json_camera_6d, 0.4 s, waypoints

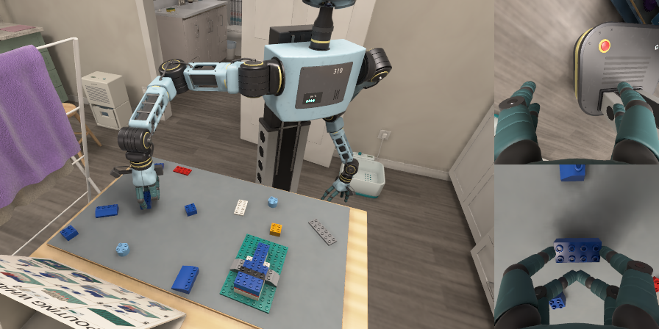R -307 105 857, -2 78 62, -20 -61 76, 56, tips 19 -35 130, 19 38 131, -19 5 124, -19 -6 124. L 471 187 1437, -19 80 56, -92 6 -39, 112, tips 19 66 131, 19 -66 131, -19 -66 131, -19 66 131. Base. Camera 1499, 3 -78 -62
{"right": {"position": [-0.307, 0.105, 0.857], "rotation": [-0.980, 0.105, -0.171, -0.199, -0.615, 0.763], "gripper": 0.056, "thumb": [0.019, -0.035, 0.130], "index": [0.019, 0.038, 0.131], "middle": [-0.019, 0.005, 0.124], "ring": [-0.019, -0.006, 0.124]}, "left": {"position": [0.471, 0.187, 1.437], "rotation": [0.350, 0.592, -0.726, -0.917, 0.060, -0.394], "gripper": 0.112, "thumb": [0.019, 0.066, 0.131], "index": [0.019, -0.066, 0.131], "middle": [-0.019, -0.066, 0.131], "ring": [-0.019, 0.066, 0.131]}, "base": [0.000, 0.000, 0.000]}

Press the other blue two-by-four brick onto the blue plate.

{"right": {"position": [-0.183, 0.133, 0.777], "rotation": [-0.854, 0.306, -0.421, -0.519, -0.546, 0.658], "gripper": 0.041, "thumb": [0.019, 0.001, 0.118], "index": [0.019, -0.014, 0.108], "middle": [-0.019, -0.011, 0.114], "ring": [-0.019, 0.010, 0.114]}, "left": {"position": [0.471, 0.187, 1.437], "rotation": [0.350, 0.593, -0.725, -0.917, 0.060, -0.393], "gripper": 0.112, "thumb": [0.019, 0.066, 0.131], "index": [0.019, -0.066, 0.131], "middle": [-0.019, -0.066, 0.131], "ring": [-0.019, 0.066, 0.131]}, "base": [0.000, 0.000, 0.000]}
